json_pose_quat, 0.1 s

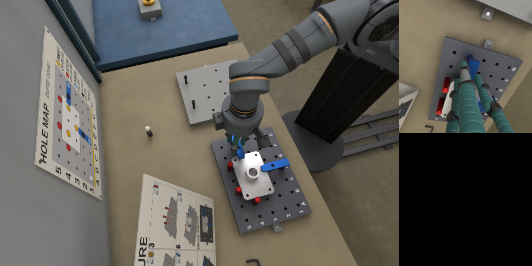R 627 -190 942, 0 0 -100, -91 -42 0, 33. Base. Camera 923 -52 1606, -34 -33 -88, -64 77 -4
{"arm": {"position": [0.627, -0.190, 0.942], "rotation": [0.002, -0.842, 0.539, 0.001], "gripper": 0.033}, "base": [0.000, 0.000, 0.000]}

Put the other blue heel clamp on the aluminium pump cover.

{"arm": {"position": [0.627, -0.190, 0.936], "gripper": 0.000}}
